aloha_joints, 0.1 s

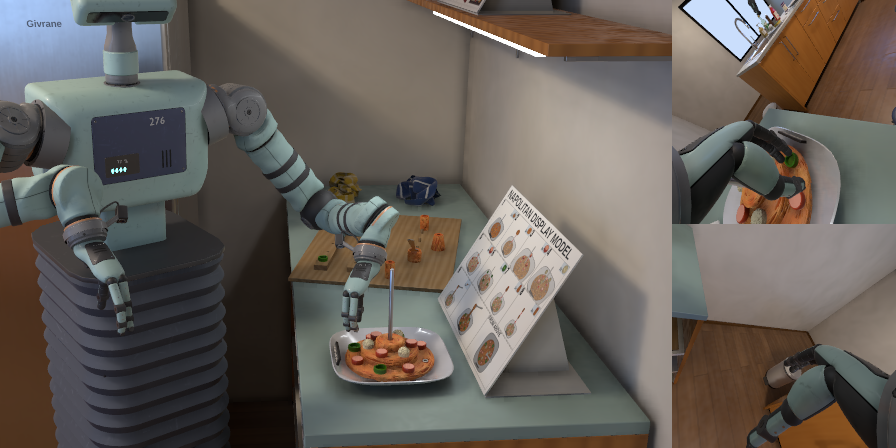R joints 49 67 -46 135 77 -103 105, 420 -204 216, 0 0 -100, 100 0 0, 81, tips 13 -10 103, 18 89 104, 3 90 105. L joints 8 37 -2 109 89 -92 -11, 406 271 69, 1 0 -100, -57 82 -1, 30, tips 12 -18 105, 18 -61 106, 3 -61 105. Torso joints 306. Base. Camera 1555 -619 752, -76 56 -32, 59 81 0
[0.132, 0.638, -0.040, 1.898, 1.554, -1.611, -0.197, 0.38, 0.012, -0.018, 0.105, 0.018, -0.061, 0.106, 0.003, -0.061, 0.105, 0.857, 1.170, -0.811, 2.353, 1.337, -1.804, 1.836, 1.00, 0.013, -0.010, 0.103, 0.018, 0.089, 0.104, 0.003, 0.090, 0.105, 0.306, 0.000, 0.000, 0.000]

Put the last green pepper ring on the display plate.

[0.001, 0.708, 0.056, 1.975, 1.666, -1.629, -0.249, 0.39, 0.012, -0.017, 0.104, 0.018, -0.061, 0.106, 0.003, -0.062, 0.105, 0.857, 1.169, -0.811, 2.353, 1.337, -1.804, 1.835, 1.00, 0.013, -0.010, 0.103, 0.018, 0.089, 0.104, 0.003, 0.090, 0.105, 0.306, 0.000, 0.000, -0.001]
